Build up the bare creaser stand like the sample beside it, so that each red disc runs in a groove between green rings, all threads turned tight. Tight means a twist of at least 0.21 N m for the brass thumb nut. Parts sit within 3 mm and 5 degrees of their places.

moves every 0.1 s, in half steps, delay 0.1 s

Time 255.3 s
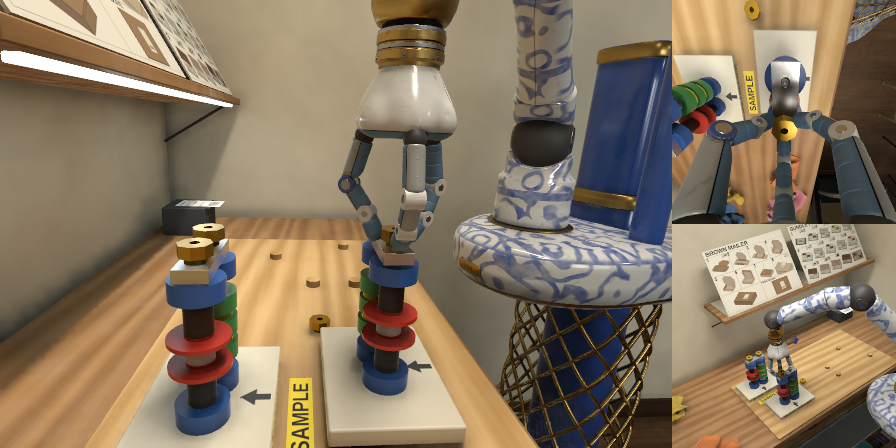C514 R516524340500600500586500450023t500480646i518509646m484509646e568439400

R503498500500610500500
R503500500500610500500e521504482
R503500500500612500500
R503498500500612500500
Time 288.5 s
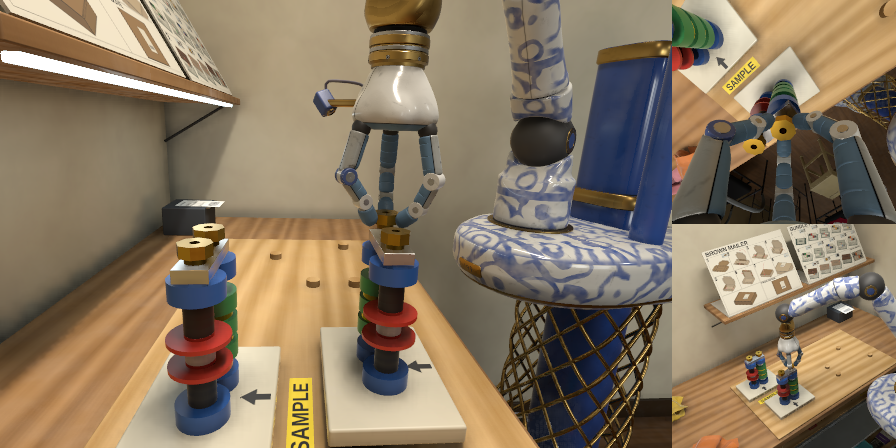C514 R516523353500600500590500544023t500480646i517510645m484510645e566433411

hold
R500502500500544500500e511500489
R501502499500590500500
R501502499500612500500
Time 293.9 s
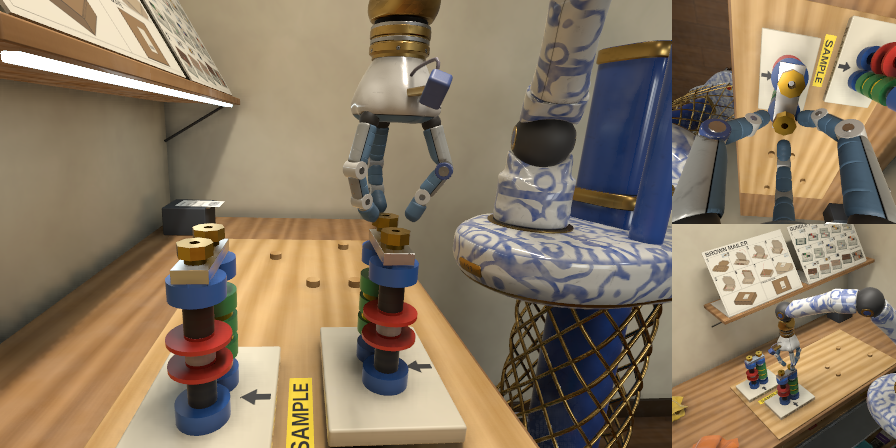C514 R516520353500600500402500518037t500473647i523513646m477513647e581436396

R500498500501388499500
R500500500500388500500
R500500500500390500500
R499498499500390500500e489498511
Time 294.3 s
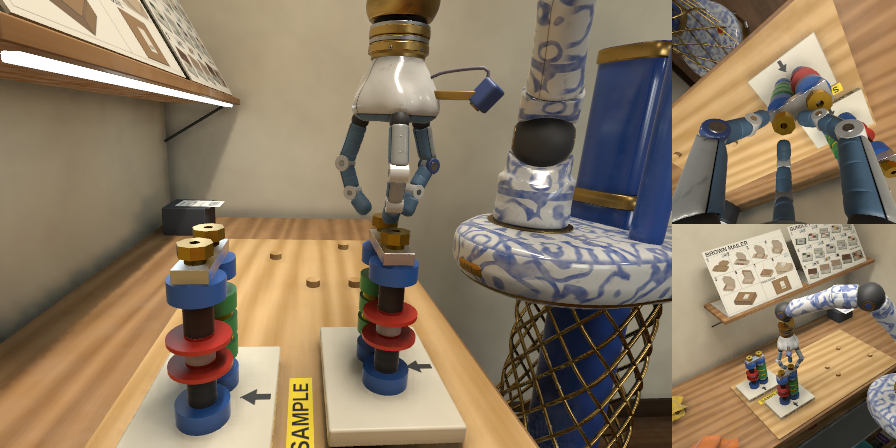C514 R516520353500600500420500440037t500473647i523513646m476513647e577434400

R499500499500388500500
R500500500500388500500
R500500500500388500500
R500500500501388499500
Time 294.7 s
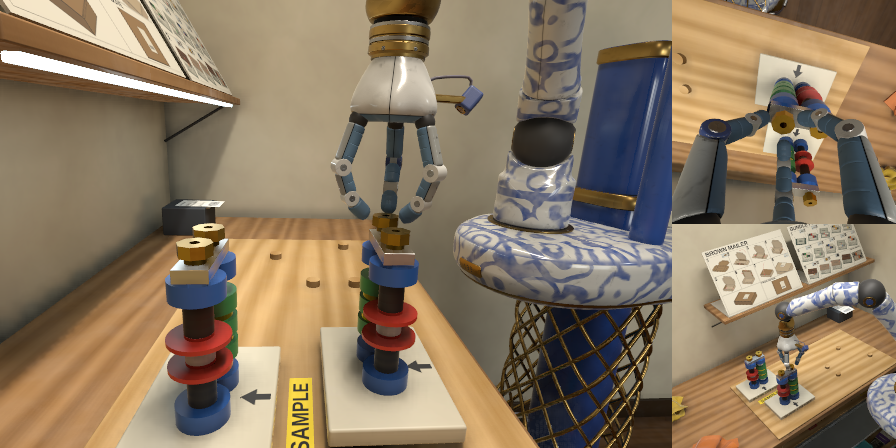C514 R515520353500600500489500401037t500473647i523513646m476513647e575433403

R500498500501390499500
R500498500500388500500
R500498500500390500500e493496510
R500500500500388500500
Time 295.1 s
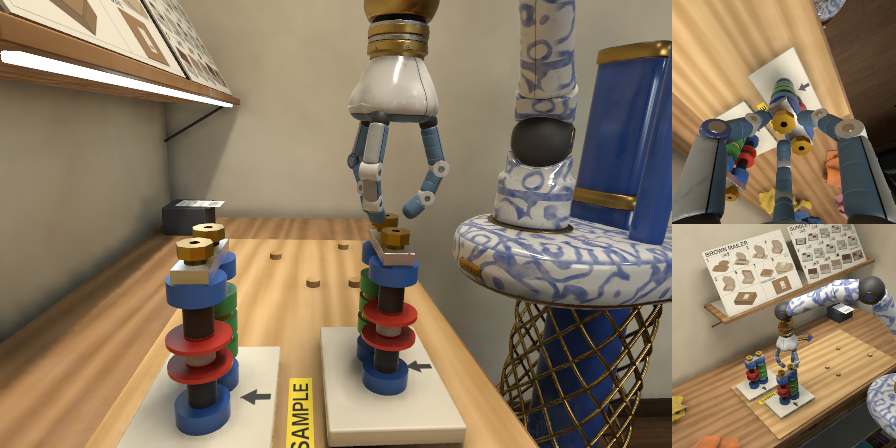C514 R515520353500600500565500424037t500473647i523513646m476513647e571433407

R500500500500388500500
R500500500500390500500
R500502500500390500500
R500506500500396500500t500502500i499499501m502499500
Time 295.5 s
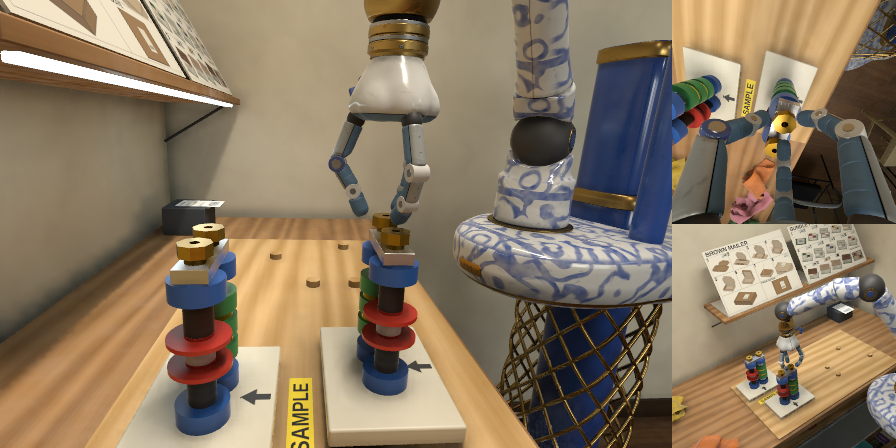C514 R515520353500600500600500496037t500473647i523513646m476513647e568433409

R500514500500434500500t500504499i497498499m504498499
R500518500500474500500i499500500m502499500
R500514500t500505500i495497500m505497500
Ri492496501m508496501
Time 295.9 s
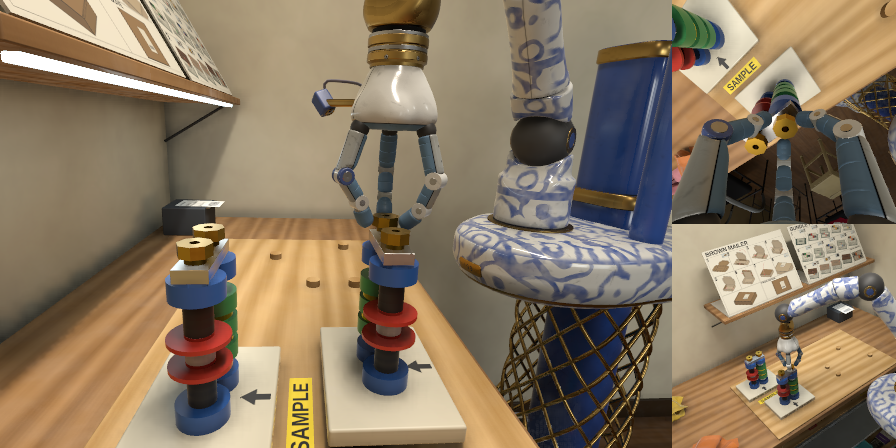C514 R515522353500600500589500545032t500476646i521512646m479512646e566433410

Rt500504500i495497500m504498500
Rt500505500i501501500m500501500
Rt500501500i498499499m502499499
Rt500504498i491495496m509495496
Rt500507496i485491493m515491493
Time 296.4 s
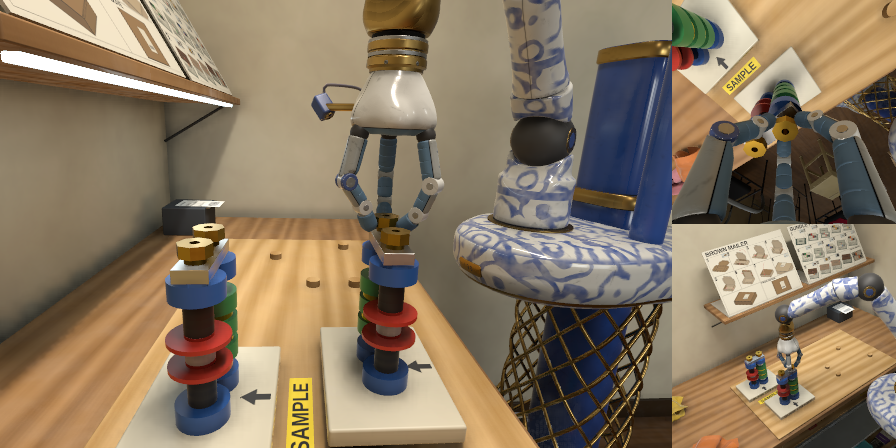C514 R515523353500600500590500545026t500481647i519511647m481511647e566433410

R500500500500508500500t500510495i482490492m517490492
R500498500500546500500m516492492
R500498500500586500500e517500486
R500498500499608501500i483492492
